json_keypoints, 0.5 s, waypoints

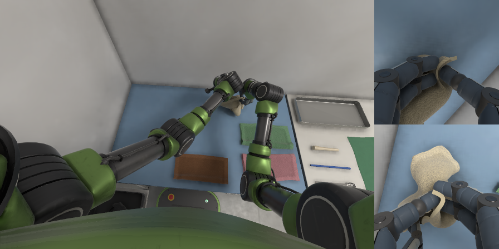R 628 -228 919, 28 0 -96, -84 -49 -24, 0, tips 0 -5 141, 12 5 144, -12 7 144. L 659 -106 859, 7 0 -100, 90 43 6, 0, tips 0 11 145, 12 -5 146, -12 -6 146. Base. Head 6 63. Camera 97 5 1612, 45 5 -89, 10 -99 0
{"right": {"points": [594.3, -227.7, 1033.8, 636.2, -222.8, 921.1, 619.4, -232.5, 916.2], "thumb": [0.0, -4.6, 141.1], "index": [11.5, 5.2, 143.6], "middle": [-11.5, 7.0, 144.2]}, "left": {"points": [650.9, -105.4, 979.1, 668.3, -101.3, 860.0, 650.3, -109.8, 858.8], "thumb": [0.0, 10.7, 144.6], "index": [11.5, -5.4, 145.8], "middle": [-11.5, -5.9, 145.7]}, "base": [0.0, 0.0, 0.000], "head": [0.101, 1.100]}

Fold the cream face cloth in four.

{"right": {"points": [585.4, -212.5, 1054.9, 631.0, -207.6, 943.5, 614.1, -216.7, 938.0], "thumb": [0.0, 15.7, 128.3], "index": [11.5, -11.5, 134.8], "middle": [-11.5, -11.7, 134.6]}, "left": {"points": [616.2, -49.0, 1028.1, 645.0, -41.7, 911.4, 631.6, -56.4, 908.9], "thumb": [0.0, -18.5, 126.1], "index": [11.5, 18.0, 132.9], "middle": [-11.5, 16.9, 132.8]}, "base": [-0.1, 0.0, 0.000], "head": [0.103, 1.100]}
